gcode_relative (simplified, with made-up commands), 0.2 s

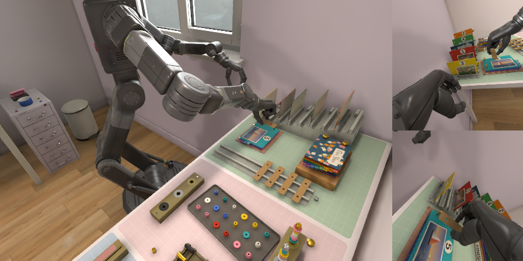R 486 -327 83, 25 -7 -96, 91 36 21, 9, tips 15 29 125, 15 64 125, 6 43 72, -10 40 64, -22 39 58. L 491 -41 116, -6 -37 -93, -80 58 -18, 31, tips 15 -24 124, 21 -70 125, 4 -69 125, -12 -70 122, -28 -72 109. Base. Camera 1 -998 644, 21 77 -60, 95 -31 -7

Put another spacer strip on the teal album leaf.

T1 G91 G1 X20.7 Y13.8 Z-7.0 A-0.1 B-0.7 C4.4 S5.7
T2 G91 G1 X0.3 Y0.1 Z-0.2
